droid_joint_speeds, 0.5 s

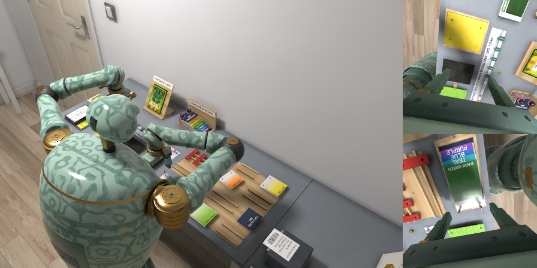R joints 103 11 -90 124 -128 111 -5, 338 2 71, 1 -1 -100, -99 15 -1, 88. L joints 108 64 -78 116 144 -129 0, 463 306 161, 1 0 -100, 99 -16 1, 88. Torso joints 210. Base. Camera -339 -621 1096, 63 39 -67, 53 -85 0

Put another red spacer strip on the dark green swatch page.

[0.06, 0.00, 0.06, 0.00, 0.06, 0.04, -0.02, 0.20, 0.00, 0.00, 0.00, 0.00, 0.00, 0.00, 0.00, 0.20, 0.000, 0.000, 0.000, 0.000]
